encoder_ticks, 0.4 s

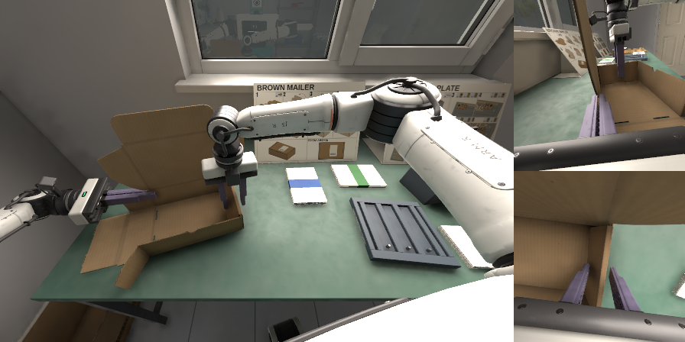R joints 94 18 -101 88 -85 79 -111, 471 -42 770, 0 2 -100, 1 -100 -2, 42. L joints 66 42 -89 43 -10 84 -112, 555 193 790, 2 -98 -18, -100 -3 2, 3. Torso joints 233. Base. Head -16 44. Camera 149 -22 1206, 69 -20 -69, -27 -96 0
3122,2253,898,3055,1082,2951,786,42,2797,2523,1037,2535,1934,2999,777,3,233,0,0,2048,1867,2548

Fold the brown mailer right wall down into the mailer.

3123,2248,894,3050,1076,2957,779,0,2804,2524,1032,2539,1922,2994,781,0,233,0,0,2048,1869,2549
